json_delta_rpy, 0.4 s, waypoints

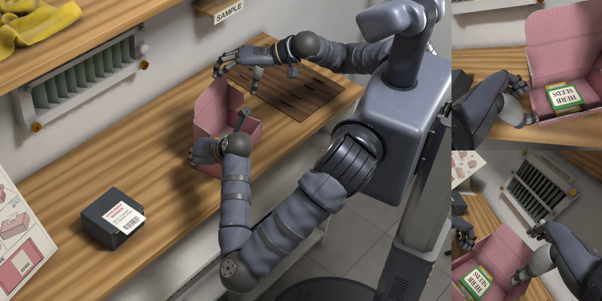R 477 -46 1117, 38 15 -91, 84 36 41, 96, tips 15 -9 124, 21 103 125, 4 102 125, -13 103 122, -28 102 104. L 461 81 952, 4 -47 -88, -99 -15 4, 47, tips 15 -16 124, 21 -78 125, 4 -78 125, -13 -78 122, -27 -80 109. Base. Camera -165 1223 2268, 33 -63 -70, -87 -50 5

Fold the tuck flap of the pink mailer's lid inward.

{"right": {"position": {"x": 52.1, "y": 6.0, "z": 2.4}, "rotation": {"roll": 2.8, "pitch": -5.6, "yaw": -13.8}, "thumb": {"thumb_x": 0.4, "thumb_y": -0.4, "thumb_z": 0.1}, "index": {"index_x": 0.0, "index_y": 0.0, "index_z": 0.1}, "middle": {"middle_x": 0.0, "middle_y": 0.2, "middle_z": 0.0}, "little": {"little_x": 0.2, "little_y": -0.7, "little_z": 0.6}}, "left": {"position": {"x": 0.1, "y": 0.1, "z": -0.1}, "index": {"index_x": -0.3, "index_y": -0.3, "index_z": 0.0}, "middle": {"middle_x": 0.0, "middle_y": 0.6, "middle_z": 0.1}, "ring": {"ring_x": 0.0, "ring_y": 0.2, "ring_z": 0.0}, "little": {"little_x": 0.1, "little_y": 0.1, "little_z": 0.0}}, "base": {"forward": 0.1, "left": 0.0, "turn_left": 0.0}}
